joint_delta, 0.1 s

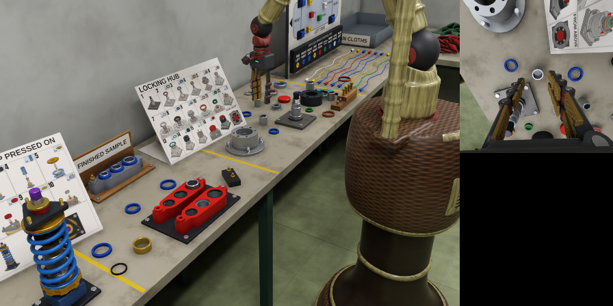R joints -6 26 28 88 1 38 95, 619 68 127, -1 1 -100, 100 1 -1, 48. Torso joints 258. Base. Camera -621 1229 799, 69 -54 -48, -64 -77 -5

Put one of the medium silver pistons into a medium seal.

R504528514488494464506500 B500500500
